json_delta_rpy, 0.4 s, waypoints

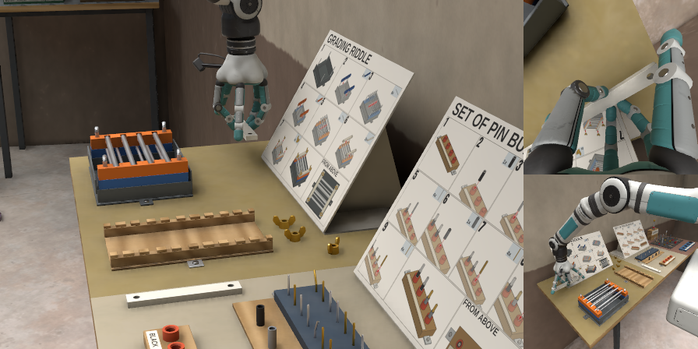R 750 99 77, 1 0 -100, 99 -13 1, 22, tips 0 -19 146, 100 -32 140, 11 15 146, -10 15 146, -98 -32 141. Base. Camera 145 -1547 578, 34 88 -33, 93 -37 -1

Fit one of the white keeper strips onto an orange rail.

{"arm": {"position": {"x": -51.7, "y": 7.9, "z": 57.7}, "rotation": {"roll": 0.0, "pitch": 0.5, "yaw": -20.0}, "grip": 0.04, "thumb": {"thumb_x": 0.0, "thumb_y": 15.1, "thumb_z": -8.6}, "index": {"index_x": -0.2, "index_y": 0.1, "index_z": 0.4}, "middle": {"middle_x": -5.6, "middle_y": -11.0, "middle_z": -6.0}, "ring": {"ring_x": 5.9, "ring_y": -10.9, "ring_z": -6.7}, "little": {"little_x": 5.6, "little_y": 2.0, "little_z": 3.5}}, "base": {"forward": 0.2, "left": 0.6, "turn_left": 0.0}}
